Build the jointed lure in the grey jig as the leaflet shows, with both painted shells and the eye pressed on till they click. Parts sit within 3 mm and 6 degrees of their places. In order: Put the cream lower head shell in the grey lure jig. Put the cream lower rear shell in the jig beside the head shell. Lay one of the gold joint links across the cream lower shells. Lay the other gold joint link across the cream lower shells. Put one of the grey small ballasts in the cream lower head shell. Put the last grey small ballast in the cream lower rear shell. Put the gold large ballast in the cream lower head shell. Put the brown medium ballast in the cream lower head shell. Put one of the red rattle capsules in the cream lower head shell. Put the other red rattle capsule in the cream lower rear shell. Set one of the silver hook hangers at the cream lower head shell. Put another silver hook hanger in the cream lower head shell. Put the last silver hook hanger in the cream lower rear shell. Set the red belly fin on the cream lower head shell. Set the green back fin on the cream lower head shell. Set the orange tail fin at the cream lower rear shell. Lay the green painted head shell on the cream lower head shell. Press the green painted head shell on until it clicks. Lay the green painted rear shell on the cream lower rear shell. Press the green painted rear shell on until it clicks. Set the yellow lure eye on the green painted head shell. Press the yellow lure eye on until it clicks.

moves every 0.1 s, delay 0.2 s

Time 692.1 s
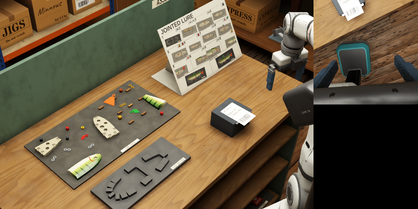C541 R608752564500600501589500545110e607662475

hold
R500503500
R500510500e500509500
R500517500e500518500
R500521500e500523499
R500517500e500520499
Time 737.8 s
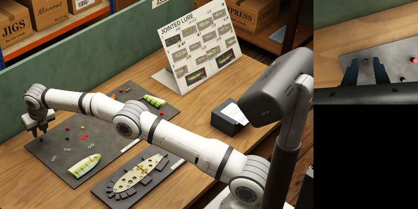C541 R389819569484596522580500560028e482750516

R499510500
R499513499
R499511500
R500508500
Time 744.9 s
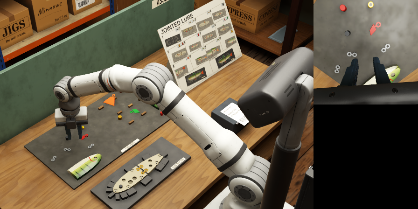C541 R421814563500600501599500511029e495720518

R488513514
R496507505
hold
R499500500
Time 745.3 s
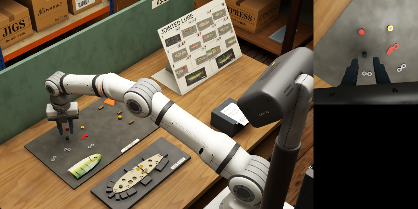C541 R415819570501600500599500511029e491734523

hold
R500500500
R500500500
R500506500
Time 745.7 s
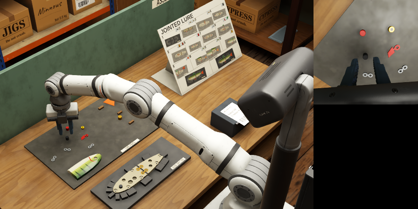C541 R415819570500600500599500511029e491734523

R499513500
R499514500
R500511500
R500508500
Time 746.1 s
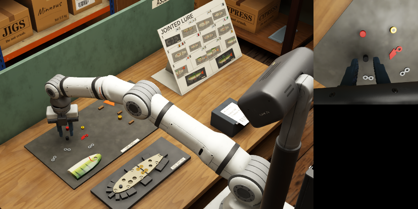C541 R414823570500600500599500511029e490736523

R500506500
hold
hold
R500499500500500500480
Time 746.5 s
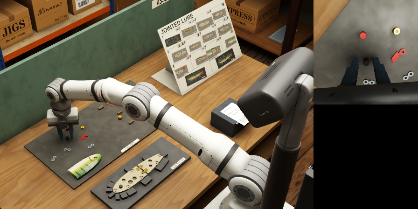C541 R414826570500600500599500511029e490738523

hold
R500500500
hold
hold
hold
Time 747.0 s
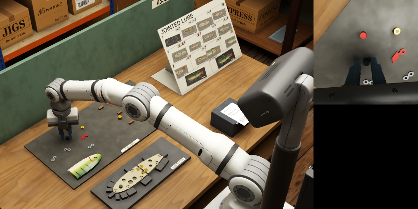C541 R414826570500600500599500511012e490738523

hold
R501500500500500500497
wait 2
R500500500
hold
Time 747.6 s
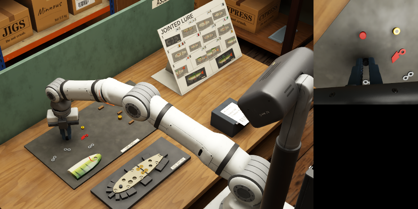C541 R414826570500600500599500511011e490738523

hold
R500493500
R502484499
R510475495
R522472489
R538474481
R553481474
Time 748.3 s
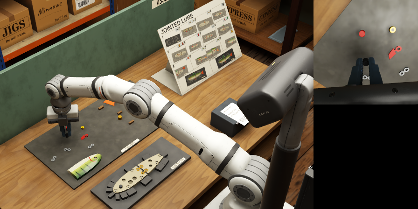C541 R417819569500600500599500511011e493727521

R562488470
R564493469
R564497469
R564499469
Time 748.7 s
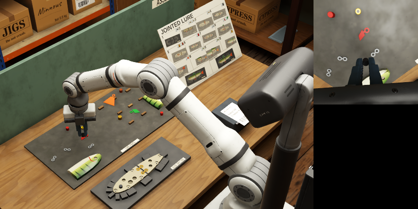C541 R438812559500600501599500511011e508702514

R564500469
R564501469
R564503469
R562504470
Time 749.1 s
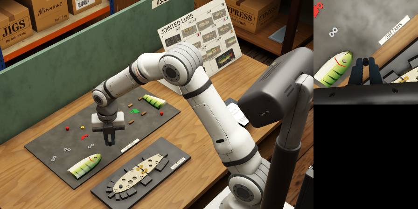C541 R465811546500600501599500511011e523687506

R554506474499501500500
R544508479
R529510486
R516509492500500499500
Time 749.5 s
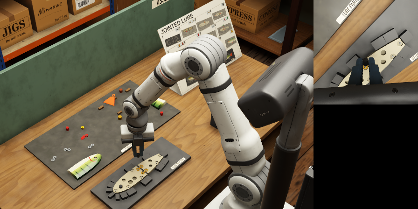C541 R489813535499600500599501511011e535679501

R506506497
hold
hold
hold
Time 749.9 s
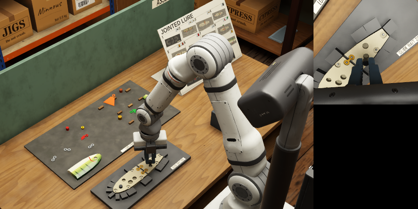C541 R495816532500600500599500510011e535679501

R500504501
R500508502
R500508502
R500506501
R500505500
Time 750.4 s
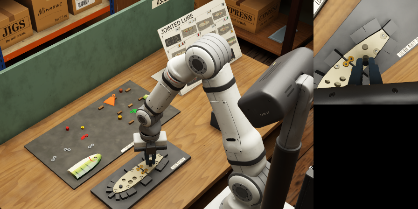C541 R495818532500600500599500510011e533680502

R500505500
R500504500
R500503500
R500502500
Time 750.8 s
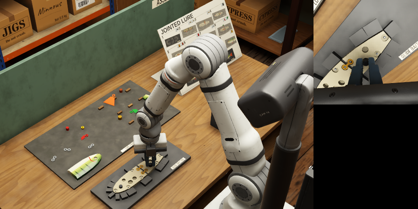C541 R495821533500600500599500510011e532681503

hold
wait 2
R500500500500500500506
hold
hold
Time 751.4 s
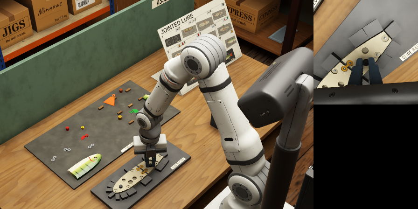C541 R495821533500600500599500510011e532681504

hold
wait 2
R500496500
R500490501
R497484508500500500515
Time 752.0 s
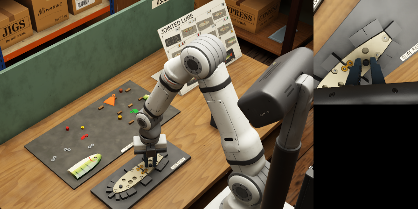C541 R495821533500600500599500510017e532681503

R490481521
R482482537
R476487550
R473492559
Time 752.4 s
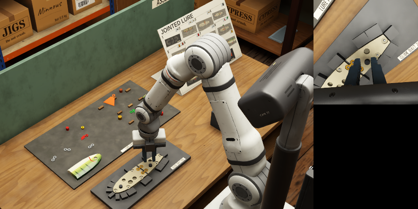C541 R492815538500600500599500510029e534680504

R471496562500499500500
R471498562
R471500562
R471502562
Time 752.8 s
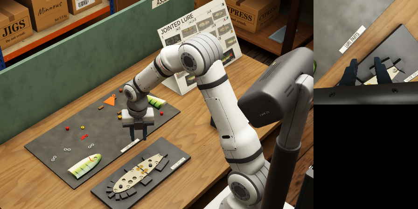C541 R481812562500600499599500511032e528689517

R471504562
R474507556
R478511547
R484513533
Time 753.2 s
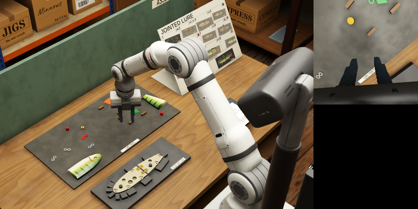C541 R469813587500600499599500511032e520705531

R491513519
R496509508
R499504502
hold
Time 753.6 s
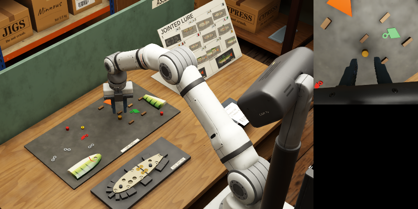C541 R463818599500600500599500511032e516714537

hold
hold
R500500500
R500504500
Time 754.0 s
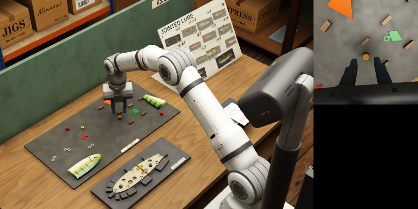C541 R463819600500600500599500511032e516714537

R500511500
R500515500
R501514500
R501510500
R500506500
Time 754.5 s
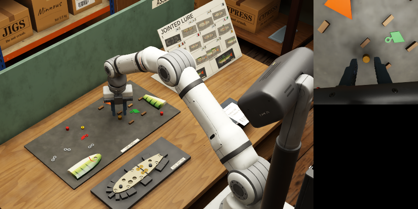C541 R463823600500600500599500511032e515717538

R500503500
R500501500
hold
R500500500500500500478
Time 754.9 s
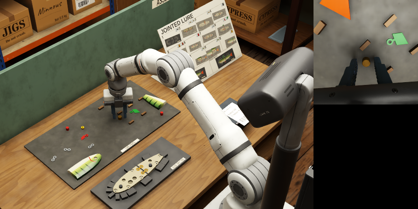C541 R463825600500600500599500511032e515718539

hold
hold
hold
hold
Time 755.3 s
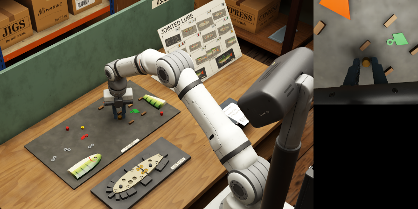C541 R463826600500600500599500511016e515718539

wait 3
R500493500
R501485498
R502475490
R504471478
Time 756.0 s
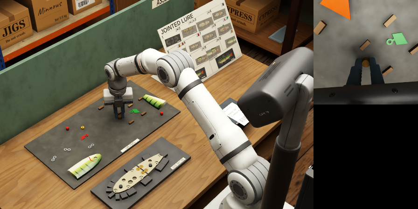C541 R463823600500600500599500511015e515716538

R506474459
R509481444
R511488434
R512493432
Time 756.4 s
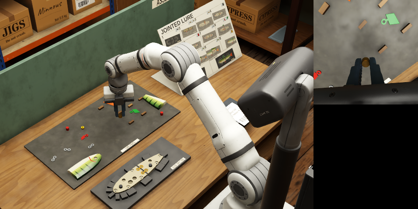C541 R466813585500600501599500511015e519702528

R512497431
R511499431
R511500431
R512501431
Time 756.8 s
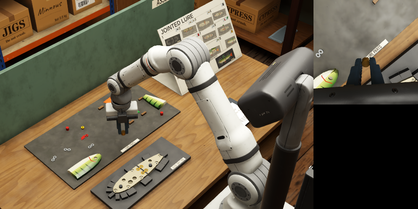C541 R470811557500600501599500511015e524689512

R512502432
R511504434
R509506443
R507508453
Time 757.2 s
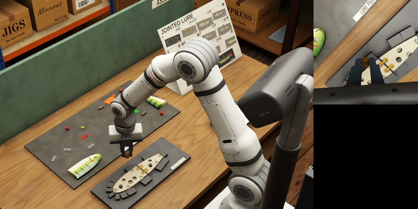C541 R475812529500600500599500511015e528682498

R505509469
R503509483
R501506494
hold
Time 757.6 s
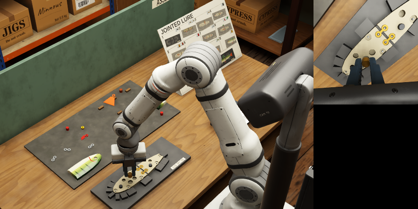C541 R478815514500600500599500511015e527680492

R499500500500499500500
hold
hold
R500505500
